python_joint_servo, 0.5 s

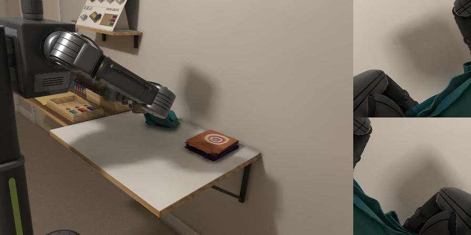R joints 56 34 -93 97 -27 -56 105, 598 -70 905, 61 13 -78, 77 10 63, 0, tips 13 33 104, 19 44 106, 4 40 105, -10 39 103, -23 40 92. L joints 55 32 -92 95 -27 -56 104, 599 53 904, 61 -14 -78, -77 10 -62, 1, tips 15 -28 104, 19 -43 106, 3 -41 106, -10 -39 103, -23 -40 92. Torso joints 781. Base. Camera -352 -1037 1385, 69 63 -35, 69 -72 7
right.servo_j([0.970, 0.601, -1.629, 1.689, -0.475, -0.979, 1.830])
right.gripper.move(0.000)
right.move_thumb(0.013, 0.033, 0.104)
right.move_index(0.019, 0.044, 0.106)
right.move_middle(0.004, 0.040, 0.105)
right.move_ring(-0.010, 0.039, 0.103)
right.move_little(-0.023, 0.040, 0.092)
left.servo_j([0.952, 0.558, -1.602, 1.664, -0.469, -0.978, 1.807])
left.gripper.move(0.001)
left.move_thumb(0.015, -0.028, 0.104)
left.move_index(0.019, -0.043, 0.106)
left.move_middle(0.003, -0.041, 0.106)
left.move_ring(-0.010, -0.039, 0.103)
left.move_little(-0.023, -0.040, 0.092)
torso.move(0.781)
base.move(0.000, 0.000, 0.000)

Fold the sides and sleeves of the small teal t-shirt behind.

right.servo_j([0.817, 0.615, -1.677, 1.738, -0.724, -1.101, 1.931])
right.move_thumb(0.019, 0.070, 0.079)
right.move_index(0.015, 0.017, 0.091)
right.move_middle(0.005, 0.029, 0.098)
right.move_ring(-0.010, 0.039, 0.102)
left.servo_j([0.808, 0.579, -1.658, 1.730, -0.715, -1.102, 1.909])
left.gripper.move(0.000)
left.move_thumb(0.019, -0.068, 0.080)
left.move_index(0.015, -0.018, 0.091)
left.move_middle(0.005, -0.028, 0.098)
left.move_ring(-0.011, -0.039, 0.102)
